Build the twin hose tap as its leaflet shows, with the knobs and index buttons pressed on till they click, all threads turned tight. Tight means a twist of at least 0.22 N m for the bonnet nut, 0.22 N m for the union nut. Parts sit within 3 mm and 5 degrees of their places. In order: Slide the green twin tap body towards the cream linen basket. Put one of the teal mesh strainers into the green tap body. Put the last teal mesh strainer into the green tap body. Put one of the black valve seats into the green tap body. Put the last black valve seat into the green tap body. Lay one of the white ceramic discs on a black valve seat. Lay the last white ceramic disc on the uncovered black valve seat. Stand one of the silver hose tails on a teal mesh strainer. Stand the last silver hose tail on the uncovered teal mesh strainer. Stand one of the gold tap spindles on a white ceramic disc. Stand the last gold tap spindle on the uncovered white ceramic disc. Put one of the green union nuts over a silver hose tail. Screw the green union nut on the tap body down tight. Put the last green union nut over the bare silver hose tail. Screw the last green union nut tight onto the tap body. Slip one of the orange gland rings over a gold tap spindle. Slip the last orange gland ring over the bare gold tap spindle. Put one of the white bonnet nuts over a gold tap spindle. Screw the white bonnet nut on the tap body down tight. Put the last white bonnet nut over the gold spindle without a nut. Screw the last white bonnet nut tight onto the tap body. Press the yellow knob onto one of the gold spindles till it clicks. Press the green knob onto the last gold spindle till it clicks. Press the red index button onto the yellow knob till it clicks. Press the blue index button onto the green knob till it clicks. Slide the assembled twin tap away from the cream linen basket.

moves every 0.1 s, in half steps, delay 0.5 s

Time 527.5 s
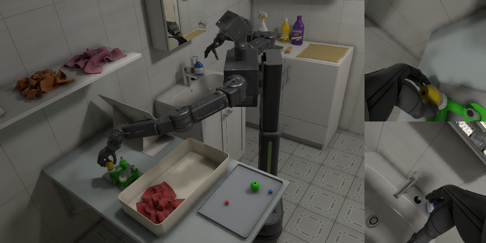C533 R532699761500600500420500560081t513490603i518589604m503590605r489590602l476588586e622665724 L383728533500600500599500511037t513488605i521438605m505438605r492464547l482465543e480670527

L504488501l500500503
L506476502t500499500r500500502l500500502
L514462502
L524452503r500500502l500500501
L545452510l500500501
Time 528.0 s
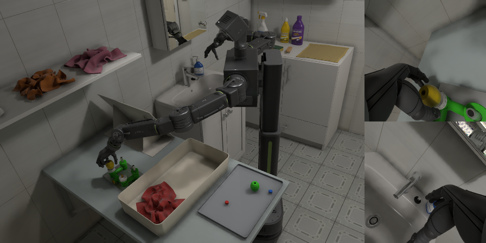C533 R532699761500600500420500560081t513490603i518589604m503590605r489590602l476588586e622665724 L383728533500600500599501511052t513494605i521429605m505429605r492466552l482467546e480670526

L567458513500498500500
L573476515
L567492513
L546504508
L523504505r500501500
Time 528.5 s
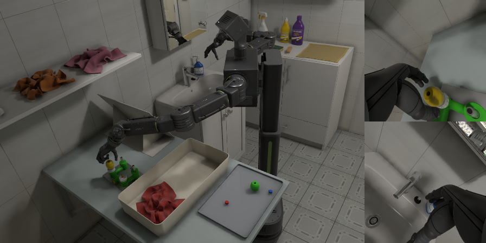C533 R532699761500600500420500560081t513490603i518589604m503590605r489590602l476588586e622665724 L386721533499600500599501511051t513493605i520429605m505429605r492466555l482467549e482668523

hold
L504500501
hold
hold
B499499502
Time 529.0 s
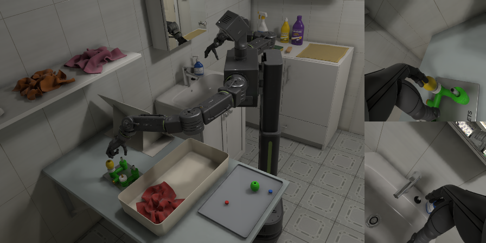C533 R532699761500600500420500560081t513490603i518589604m503590605r489590602l476588586e622665724 L398718536499600499599502512051t513493605i520429605m505429605r492466555l482467550e491664513

B494498510
B486495523
B478492536
B472488547
B466486557
B461483566
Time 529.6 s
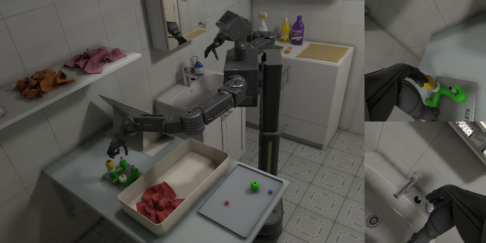C533 R532699761500600500420500560081t513490603i518589604m503590605r489590602l476588586e622665724 L399718536499600500599501512051t513493605i520429605m505429605r492467555l482467550e492665512

B458482572
B456480576
B455480577
B455480577
B456481574
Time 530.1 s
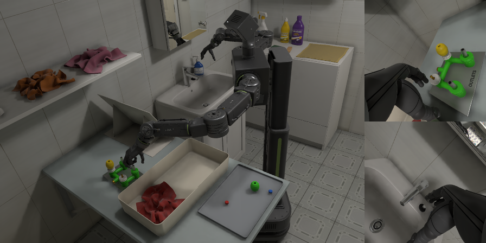C533 R525699756500600500412500548081t513490603i518589604m503590605r489590602l476588586e619666732 L425718514499600500596501526051t513493605i520429605m505429605r492467555l482467550e521664504

B459482569
B464484562
B469487554
B475490543
L499502498 B482493530
